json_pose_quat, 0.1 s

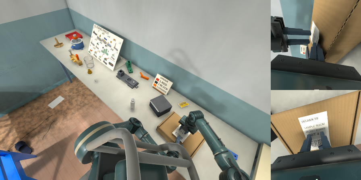R 527 -9 110, 0 0 -100, -1 -100 0, 30. L 465 -18 92, 92 25 -30, -31 1 -95, 0. Base. Camera 46 -2 931, 45 45 -78, 74 -67 4
{"right": {"position": [0.527, -0.009, 0.110], "rotation": [0.001, -1.000, 0.006, 0.000], "gripper": 0.030}, "left": {"position": [0.465, -0.018, 0.092], "rotation": [0.488, -0.615, 0.519, -0.338], "gripper": 0.000}, "base": [0.000, 0.000, 0.000]}

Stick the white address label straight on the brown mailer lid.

{"right": {"position": [0.527, -0.009, 0.107]}}
